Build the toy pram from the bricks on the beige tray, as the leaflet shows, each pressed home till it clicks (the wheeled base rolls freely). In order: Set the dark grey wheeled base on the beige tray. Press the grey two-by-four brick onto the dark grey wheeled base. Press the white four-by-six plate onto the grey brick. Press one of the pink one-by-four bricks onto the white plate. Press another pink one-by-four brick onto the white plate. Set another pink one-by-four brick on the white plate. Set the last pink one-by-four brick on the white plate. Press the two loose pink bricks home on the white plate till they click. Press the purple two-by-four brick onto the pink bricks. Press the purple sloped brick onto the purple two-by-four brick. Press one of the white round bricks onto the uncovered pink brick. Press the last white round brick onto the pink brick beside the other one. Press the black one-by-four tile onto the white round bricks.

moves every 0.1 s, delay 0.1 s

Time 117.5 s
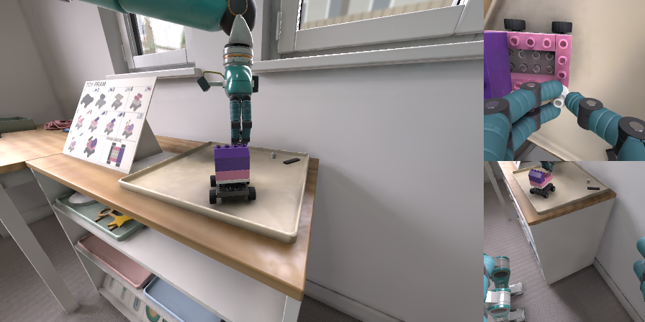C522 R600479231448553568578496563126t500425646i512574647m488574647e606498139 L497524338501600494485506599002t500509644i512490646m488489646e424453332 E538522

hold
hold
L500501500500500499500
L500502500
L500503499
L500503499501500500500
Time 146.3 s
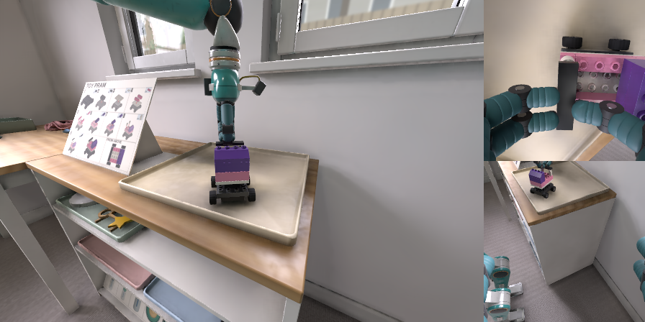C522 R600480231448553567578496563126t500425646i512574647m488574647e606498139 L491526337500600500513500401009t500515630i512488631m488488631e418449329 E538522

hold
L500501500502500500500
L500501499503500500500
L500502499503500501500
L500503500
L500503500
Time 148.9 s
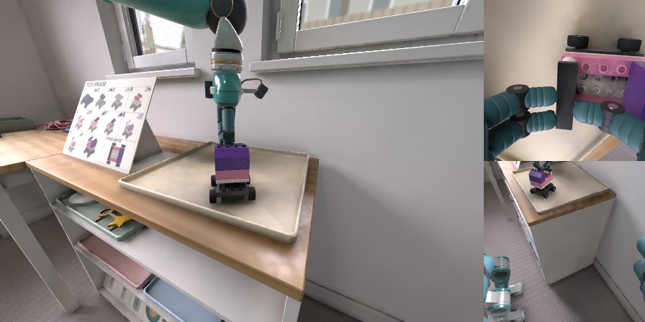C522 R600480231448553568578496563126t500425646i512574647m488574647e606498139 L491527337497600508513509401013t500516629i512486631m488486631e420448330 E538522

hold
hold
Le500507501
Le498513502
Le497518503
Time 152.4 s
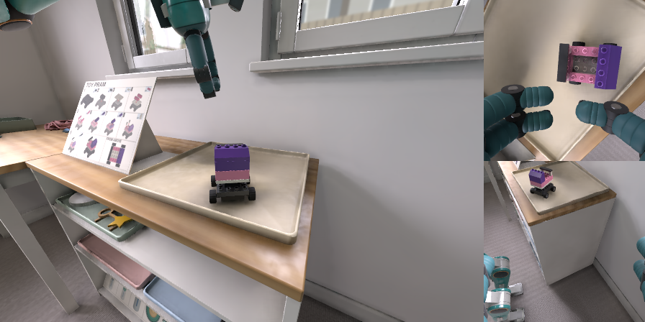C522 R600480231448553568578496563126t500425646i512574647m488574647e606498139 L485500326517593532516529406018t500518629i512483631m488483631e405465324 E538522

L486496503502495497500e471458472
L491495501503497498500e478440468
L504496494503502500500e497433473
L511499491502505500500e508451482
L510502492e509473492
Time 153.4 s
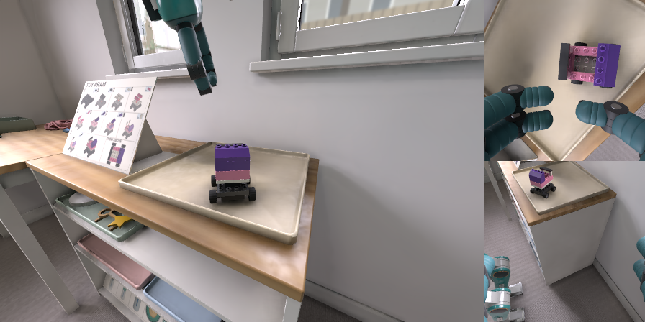C522 R600480231448553567578496563126t500425646i512574647m488574647e606498139 L484498324519591536516533407018t500518629i512483631m488483631e399436310 E538522

hold
hold
hold
hold
hold
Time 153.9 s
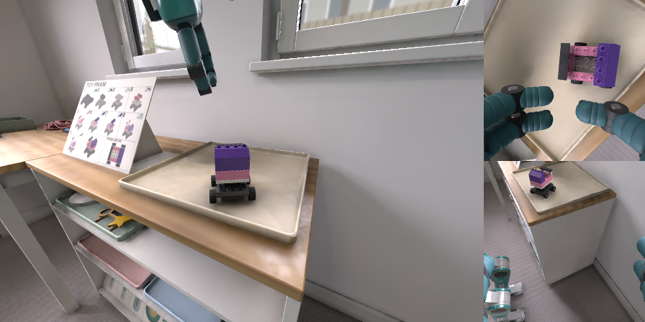C522 R600480231448553568578496563126t500425646i512574647m488574647e606498139 L484498324519591536516533407018t500518629i512483631m488483631e399436310 E538522

hold
hold
hold
hold
hold
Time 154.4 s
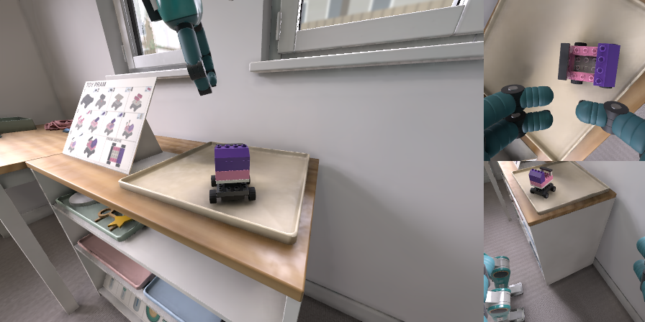C522 R600480231448553568578496563126t500425646i512574647m488574647e606498139 L484498324519591536516533407018t500518629i512483631m488483631e399436310 E538522

done
